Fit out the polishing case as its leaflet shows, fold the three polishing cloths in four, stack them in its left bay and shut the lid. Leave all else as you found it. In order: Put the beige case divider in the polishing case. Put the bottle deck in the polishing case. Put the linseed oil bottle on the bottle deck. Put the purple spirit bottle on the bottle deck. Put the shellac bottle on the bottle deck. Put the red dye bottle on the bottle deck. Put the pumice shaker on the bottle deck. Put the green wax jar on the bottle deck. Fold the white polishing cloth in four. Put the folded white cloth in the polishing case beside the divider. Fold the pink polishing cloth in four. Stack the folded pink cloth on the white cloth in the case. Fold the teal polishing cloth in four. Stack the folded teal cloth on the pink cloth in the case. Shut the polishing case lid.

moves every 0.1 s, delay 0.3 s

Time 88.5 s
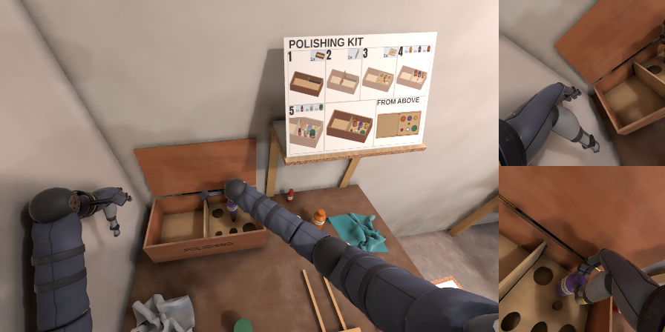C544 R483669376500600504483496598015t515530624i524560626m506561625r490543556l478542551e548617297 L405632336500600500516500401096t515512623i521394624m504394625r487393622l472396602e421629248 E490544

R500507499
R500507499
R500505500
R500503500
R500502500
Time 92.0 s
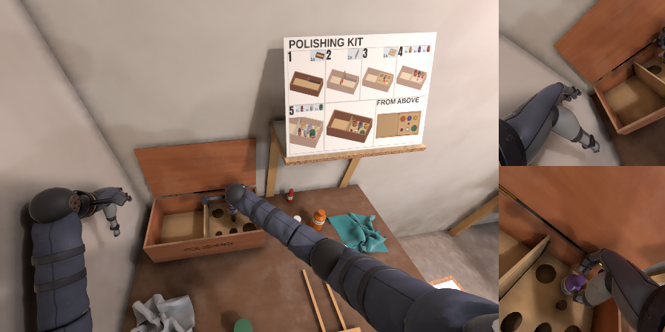C544 R483671376500600505483495598042t515519625i524575625m506578626r490541565l479539559e548617297 L405632336500600500516500401096t515512623i521394624m504394625r487393622l472396602e421629249 E490544

R526492474497500500500
R529497471m500498500
R530498472498500499500m500499500
R531499474497501499500
R532499478
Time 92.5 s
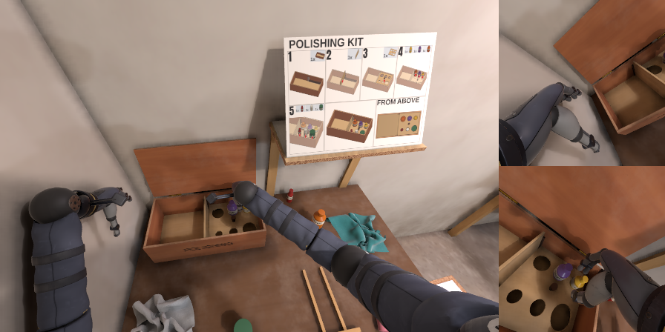C544 R493663366499600503483497599042t515519625i524575625m506576626r490541565l479539559e562621291 L405632336500600500516500401096t515512623i521394624m504394625r487393622l472396602e421629249 E490544

R536500486499501500500e534499487
R540501494499502500500e534495490
R541501498499503500500
R541502498
R541502498500502500500
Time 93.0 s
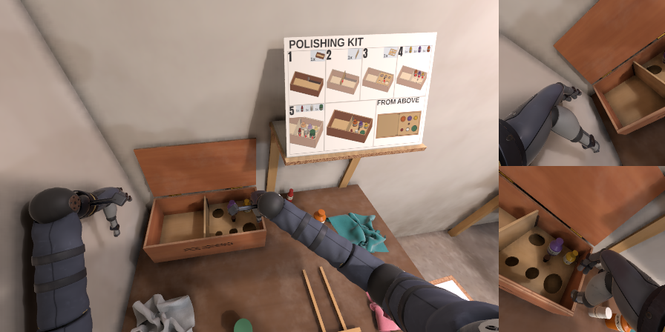C544 R512662356500600500486500599042t515519625i524575625m506576626r490541565l479539559e580622283 L405632336500600500516500401096t515512623i521394624m504394625r487393622l472396602e421629249 E490544

R541501498500503500500
R540501498500503500500
R540501498500502500500
R540502502500502500500
R540502507500503500500e524485495
